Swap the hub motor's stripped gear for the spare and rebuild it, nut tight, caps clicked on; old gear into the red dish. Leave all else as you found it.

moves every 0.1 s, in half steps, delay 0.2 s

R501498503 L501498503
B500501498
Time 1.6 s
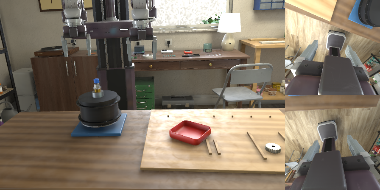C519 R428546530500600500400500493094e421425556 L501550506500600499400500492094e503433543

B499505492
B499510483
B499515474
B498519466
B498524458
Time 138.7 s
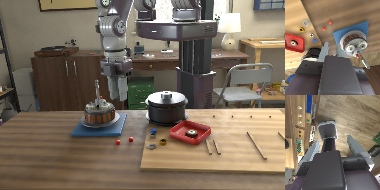C519 R455546573500600500456500590094e476424588 L481572439499600501418499557029e508460476

L523594472497532501500
L513574487497524501500
L506546494497516501500
L502522501497508501500
hold
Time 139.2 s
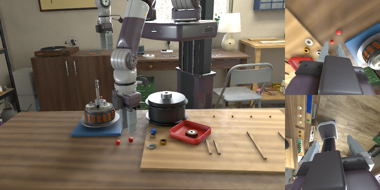C519 R455546573500600500456500590094e476424588 L487595431500600501436499577029e510481466

hold
hold
L500516500
L500532500
L502534501
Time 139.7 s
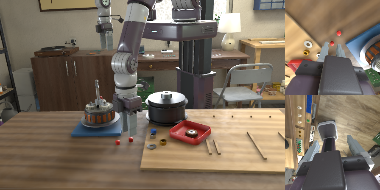C519 R456546573500600500456500590094e476424588 L487597430500600500438500578029e510484466

L502524501
L502512501
L501502503
hold
L501498503500500500472
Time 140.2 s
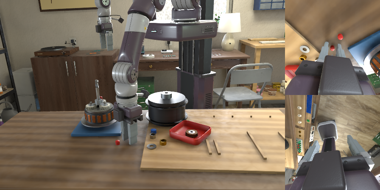C519 R455546573500600500456500590094e476424588 L487604430500600500438500578029e510491466

hold
hold
hold
L501494503
L501482503
L499468502
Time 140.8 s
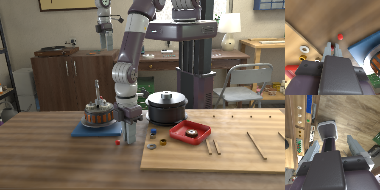C519 R455546573500600500456500590094e476424588 L487604430500600500438500578014e510491466

L497442505
L491420511
L481406518
L472404527
L461404534
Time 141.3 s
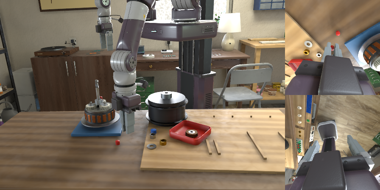C519 R455546573500600500456500590094e476424588 L486593431499600499438500578014e510480467

L454410539
L448416545
L443422549
L437428552
L433436554
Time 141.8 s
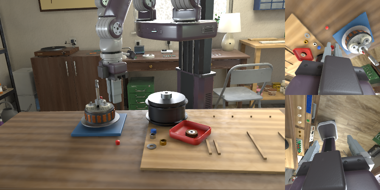C519 R455546573500600500456500590094e476424588 L476569440499600499438500578014e506460476

L429446559
L428456560500502500500
L437478554
L449502543
L471534526502500501500
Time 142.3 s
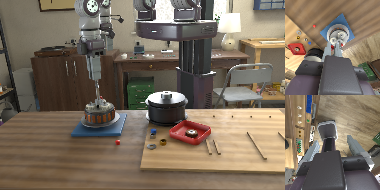C519 R455546573500600500456500590094e476424588 L458554454500600499438501578014e500452488

L489560509
L499578502
L502582501
L502566501
L501542503
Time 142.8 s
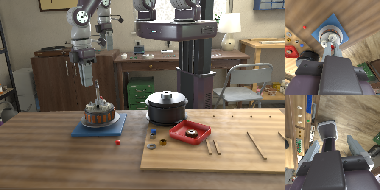C519 R455546573500600500456500590094e476424588 L450564459500600500438500579014e493461489

L502518504
hold
hold
hold
L503504499
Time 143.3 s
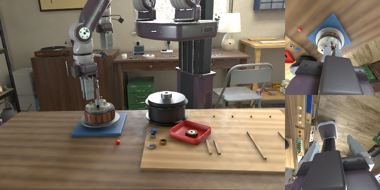C519 R455546573500600500456500590094e476424588 L450575460500600500438500579014e491468488

L503510499
L502514501
L501512503
L501512503
L502514501
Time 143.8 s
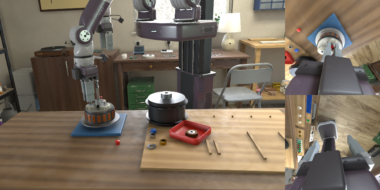C519 R455546573500600500456500590094e476424588 L450577459500600500438500579014e491470487

L502514501
L502510501
L502510501
L502512501
hold
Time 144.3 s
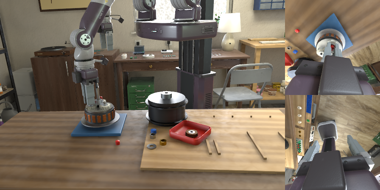C519 R456546573500600500456500590094e476424588 L450580459500600500438500579014e490472487

hold
L502502501
L502494501
hold
hold
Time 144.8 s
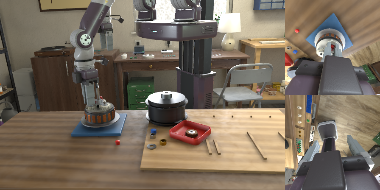C519 R455546573500600500456500590094e475425588 L450580460500600500438500579014e490473487

hold
hold
L502494501500500500515
hold
hold
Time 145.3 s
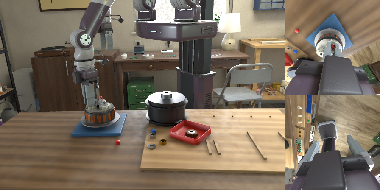C519 R455546573500600500456500590094e476424589 L450580460500600500438500579014e490472487

hold
L502496501
L502484501
L502466501
L502438501
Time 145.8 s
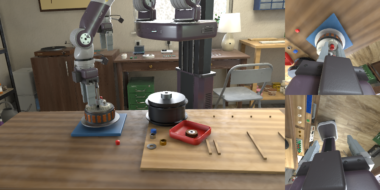C519 R455546573500600500456500590094e476424588 L450579459500600500438500579029e490472487

L502416501
L504412501500508500500
L511422495501518498500
L522444478501526498500
L534470460501532498500
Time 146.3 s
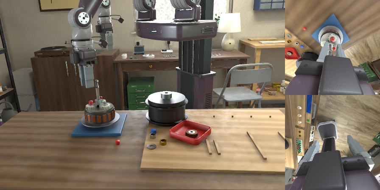C519 R455546573500600500456500590094e476424588 L450561459499600499441500581029e494459489

L544496452500536500500
L546512449500536500500
L547526452500536500500
L543532454500538500500
L541538457498538499500
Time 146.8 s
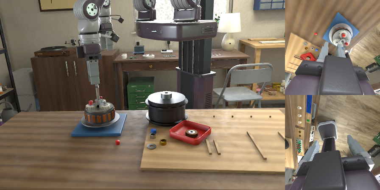C519 R455546573500600500456500590094e476424588 L460558448499600500469500595029e500455484

Re497500498 L539542459498536499500e516540472
L538548461499536502500
L534550463499538502500
L532554466497538501500
L530558470497536501500
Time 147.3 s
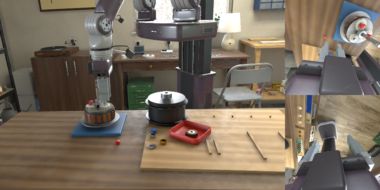C519 R455546573500600500456500590094e475424588 L471569436499600501503499600029e504464476

L527560475498536499500
L522562478498538499500
L516566484499538502500
L512566489499534502500
L506554494497526501500
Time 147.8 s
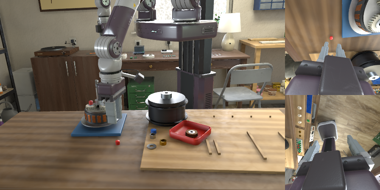C519 R455546573500600500456500590094e475424588 L477586428500600501538499593029e506478468

L503538499497516501500
L501516503
L501504503499502502500
hold
hold
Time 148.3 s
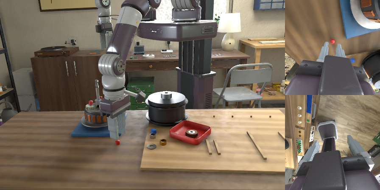C519 R455546573500600500456500590094e475424588 L479597427500600501553500585029e507489466

L501514503
L502532501
L502534501
L502524501
L501512503
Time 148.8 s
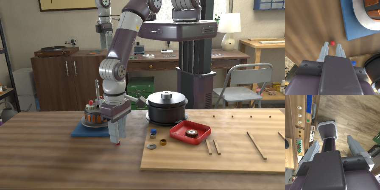C519 R455546573500600500456500590094e475424588 L479602427499600501553500585029e507493466

hold
hold
L502496501500500500472
hold
L499498502
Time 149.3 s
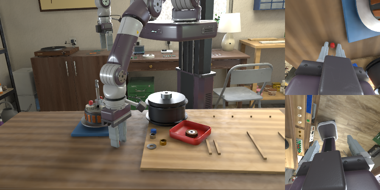C519 R456546573500600500456500590094e475424588 L479604427499600500553500585026e507496466

hold
L501494503
L501482503
L499464504
L496434517
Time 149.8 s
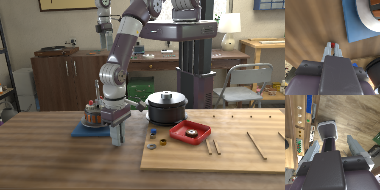C519 R455546573500600500456500590094e475424588 L478604427499600501553500585013e506496466

L489410531500502500500
L483404551
L474410567501502498500
L467422582
L463434591501504498500
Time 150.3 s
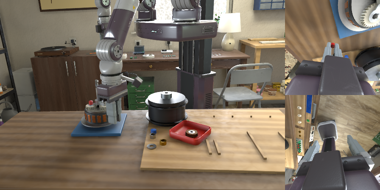C519 R456546573500600500456500590094e475424588 L475584434499600499554501584013e505478470

L464454594
L467474586503502499500
L478500562
L488514533
L496514514
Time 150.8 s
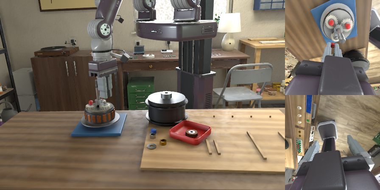C519 R455546573500600500456500590094e475424588 L466572456499600499556501583013e500461484

hold
hold
hold
L503502502
L503508502
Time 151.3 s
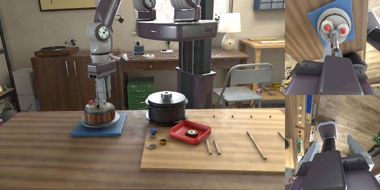C519 R455546573500600500456500590094e475424588 L465575459499600500555500583013e498462486

L502512501
L500512500
L502514501
L503514502
L502512501
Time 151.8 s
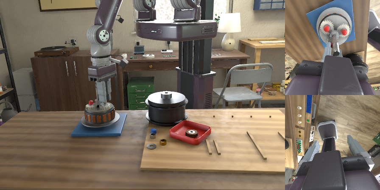C519 R455546573500600500456500590094e475424588 L465578459499600500555500583013e498464485

L502510501
L502510501
L502512501
hold
hold
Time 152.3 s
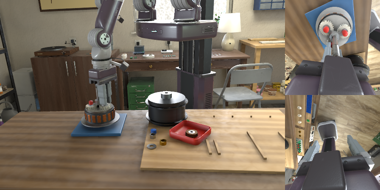C519 R456546573500600500456500590094e475424588 L465580459499600500555500583013e497466485

L502502501
L502496501
L502494501
hold
hold
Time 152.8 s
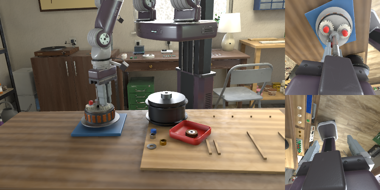C519 R455546573501600500456500590094e475424588 L465580459500600500555500583013e497466485

L502494501500500500515
hold
hold
hold
L502490501
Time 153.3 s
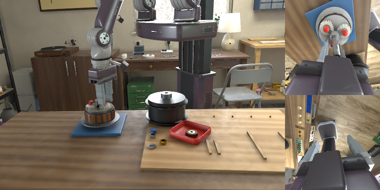C519 R455546573500600500456500590094e475424588 L465579459500600500555500583028e497466485

L502478501
L512462503500496500500
L531446508500486500500
L552440513500476500536
L575448517500468500500
L592462518501464498500
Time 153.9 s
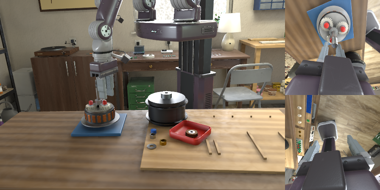C519 R455546573501600500456500590094e475424588 L468572459499600500552500586028e501459486

L595474520501464498500
L593484519501464498500
L589490518501464498500
L584494518499464497500
L582498518499462497500
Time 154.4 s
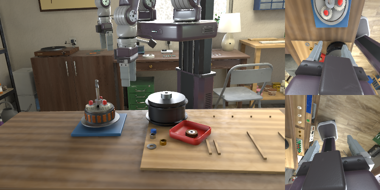C519 R456546573501600500456500590094e475424588 L490563463498600500523500597064e514445489

Re498500499 L580504517501462498500e541494503
L575510517501464498500
L571518516501464498500
L568526514499464497500
L553530511499470497500
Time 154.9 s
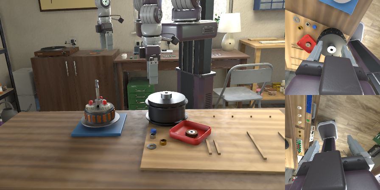C519 R455546573501600500456500590094e475424588 L511563467499600500489500599064e526442490

L532530509500482500500
L516522506500492500500
L508510503
hold
hold
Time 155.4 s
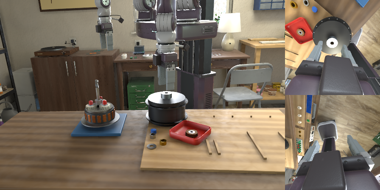C519 R456546573500600500456500590094e475424588 L522571470499600500468500595064e530446486

hold
L500518500
L500538500
L500540500
L500528500
